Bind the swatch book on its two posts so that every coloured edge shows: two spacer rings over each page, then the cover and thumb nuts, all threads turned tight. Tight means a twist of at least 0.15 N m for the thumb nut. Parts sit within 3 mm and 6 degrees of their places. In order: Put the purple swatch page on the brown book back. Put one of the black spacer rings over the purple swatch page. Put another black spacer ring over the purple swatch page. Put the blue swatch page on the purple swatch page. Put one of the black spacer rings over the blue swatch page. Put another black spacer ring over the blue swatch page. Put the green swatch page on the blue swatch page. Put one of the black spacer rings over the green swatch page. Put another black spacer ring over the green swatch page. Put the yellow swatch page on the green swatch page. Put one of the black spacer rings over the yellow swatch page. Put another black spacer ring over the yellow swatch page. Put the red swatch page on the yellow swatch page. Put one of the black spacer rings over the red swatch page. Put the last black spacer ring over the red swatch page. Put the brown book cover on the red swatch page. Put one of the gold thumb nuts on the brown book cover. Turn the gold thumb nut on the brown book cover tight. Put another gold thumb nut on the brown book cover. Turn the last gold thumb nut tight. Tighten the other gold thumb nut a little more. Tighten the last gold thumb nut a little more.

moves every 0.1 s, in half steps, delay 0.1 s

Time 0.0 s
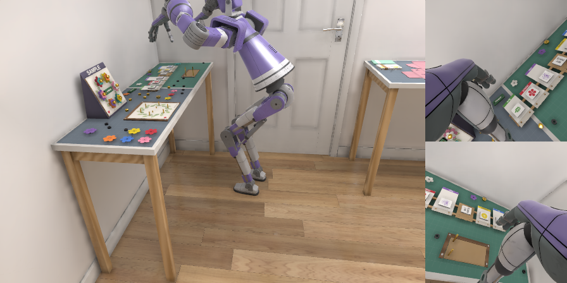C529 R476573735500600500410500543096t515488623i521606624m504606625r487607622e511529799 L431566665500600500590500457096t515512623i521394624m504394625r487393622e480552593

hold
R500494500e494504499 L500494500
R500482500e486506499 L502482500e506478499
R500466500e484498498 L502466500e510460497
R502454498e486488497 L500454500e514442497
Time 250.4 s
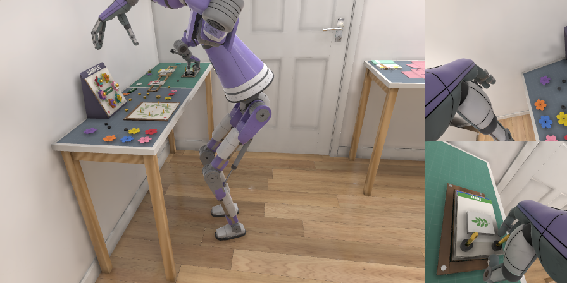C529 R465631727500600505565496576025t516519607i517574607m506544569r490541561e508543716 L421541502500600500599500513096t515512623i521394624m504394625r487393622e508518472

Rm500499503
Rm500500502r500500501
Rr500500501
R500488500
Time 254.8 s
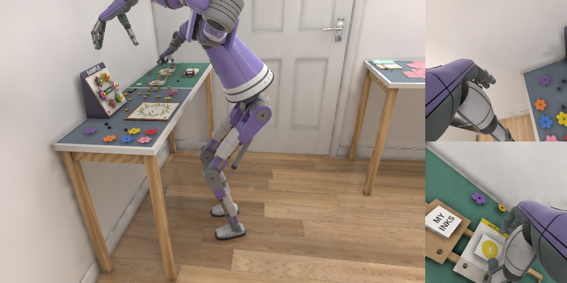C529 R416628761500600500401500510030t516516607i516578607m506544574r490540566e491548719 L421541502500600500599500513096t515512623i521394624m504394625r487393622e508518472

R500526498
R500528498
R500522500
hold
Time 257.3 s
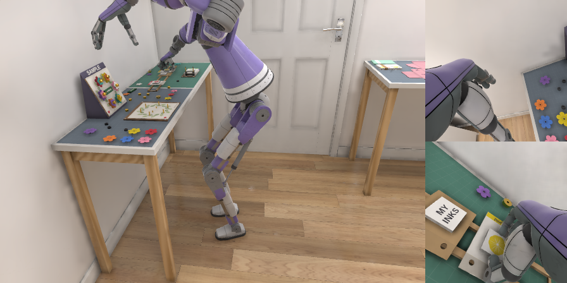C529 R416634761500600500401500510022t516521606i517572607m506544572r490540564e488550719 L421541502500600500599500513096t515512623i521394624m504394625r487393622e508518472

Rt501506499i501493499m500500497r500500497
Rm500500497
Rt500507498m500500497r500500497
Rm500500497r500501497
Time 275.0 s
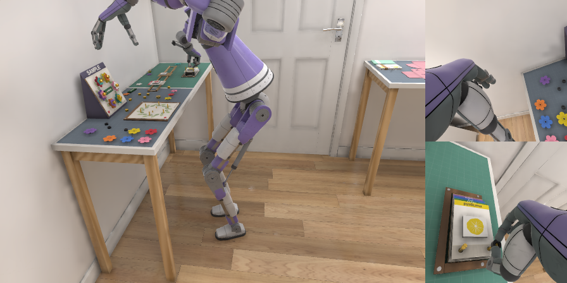C529 R465623727494600494565508576003t518533606i519559608m506545564r490542557e510527714 L421541502500600500599500513096t515512623i521394624m504394625r487393622e508518472

R500512500
R500512500
R500512500
R500512500
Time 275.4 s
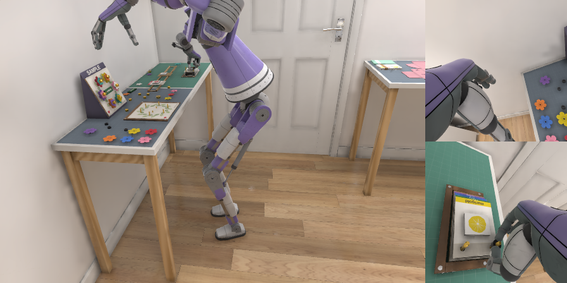C529 R465625727494600494565508576003t518533606i519559608m506545564r490542557e508528715 L421541502500600500599500513096t515512623i521394624m504394625r487393622e508518472

R500512500
R500512500
R500512500
R500510500
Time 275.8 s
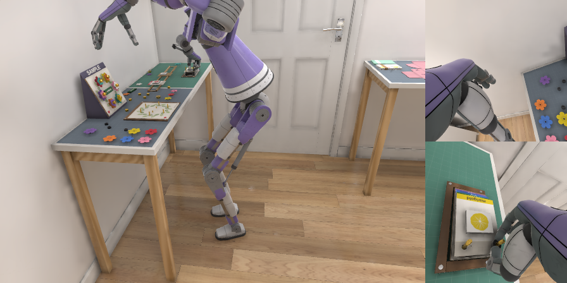C529 R465628727494600494565508576003t518533606i519559608m506545564r490542557e507529715 L421541502500600500599500513096t515512623i521394624m504394625r487393622e508518472

R500508500e502510500
R500500500e500500500
hold
hold
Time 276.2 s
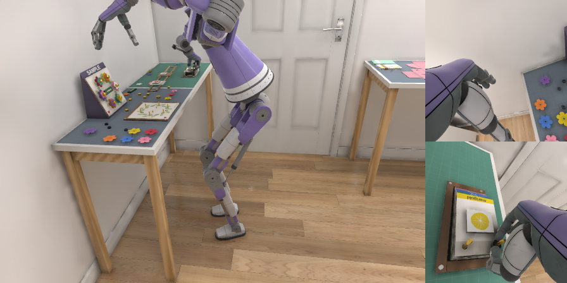C529 R465628727494600494565508576003t518533606i519559608m506545564r490542557e507530716 L421541502500600500599500513096t515512623i521394624m504394625r487393622e508518472

hold
hold
hold
Rt499501500i500497499
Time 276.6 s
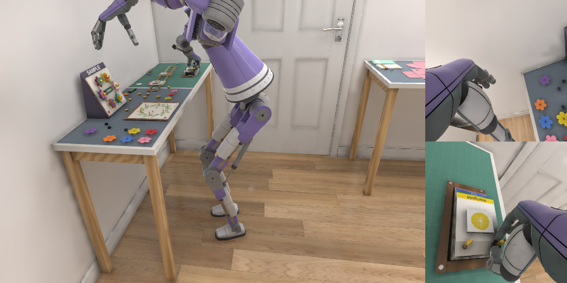C529 R465628727494600494565508576003t518533606i519559608m506545564r490542557e506529716 L421541502500600500599500513096t515512623i521394624m504394625r487393622e508518472

R500500498t500501500i500499500
Rt500499500i500501500
R500500500t500498500i500502500
Rt500497501i500503500
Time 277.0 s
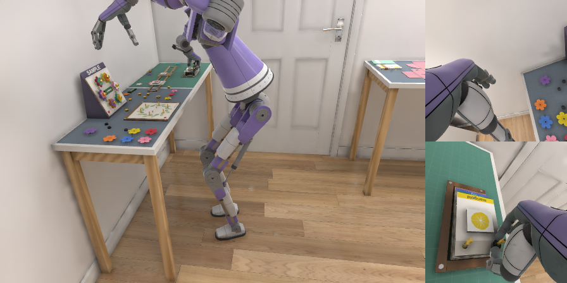C529 R465628727494600494565508576005t518532607i519560608m506545564r490542557e506529716 L421541502500600500599500513096t515512623i521394624m504394625r487393622e508518472

Rt501497501i500503500
Rt500495500i499507500m500499503r500499503
Rt500497499i499507500m500500506r500499505
Ri498506500m500499507r500499505
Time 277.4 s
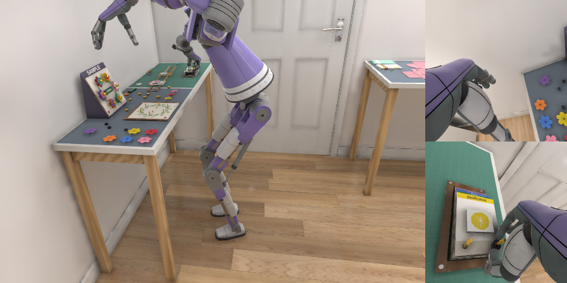C529 R465628727494600494565508576012t518528607i518565608m506544566r490542558e506529716 L421541502500600500599500513096t515512623i521394624m504394625r487393622e508518472

Ri499504500m500500506r500499505
Ri499502500r500499504
Rm500500502
R500488500i499500500r500500502
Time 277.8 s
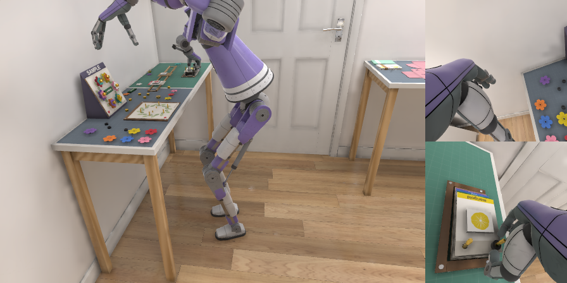C529 R465628727494600494565508576014t518527606i517569607m506544573r490540565e506529716 L421541502500600500599500513096t515512623i521394624m504394625r487393622e508518472

R500464500i500499500m500500501
R496438498500494500500i500498500
R487418493500484500500i500498500
R470410481500476500500i500498500e534476481
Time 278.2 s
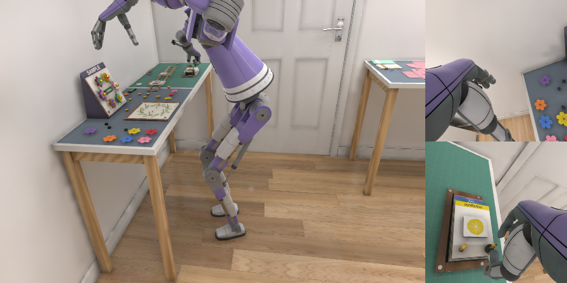C529 R464619726495600494562508578014t518527606i517568608m506544574r490540566e510526714 L421541502500600500599500513096t515512623i521394624m504394625r487393622e508518472

R445422466502470502500
R426440456502466502500
R415456449502464502500
R409470444502464500500
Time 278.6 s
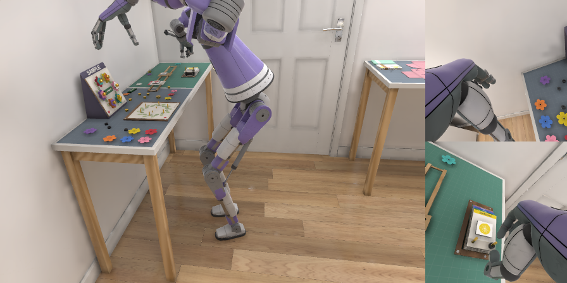C529 R455605720495600494547508588013t518527606i517567608m506544574r490540566e512523712 L421541502500600500599500513096t515512623i521394624m504394625r487393622e508518472

R407476442502466502500
R410480440500466502500e421540524
R412480437500466502500e418544520
R414482433502466502500
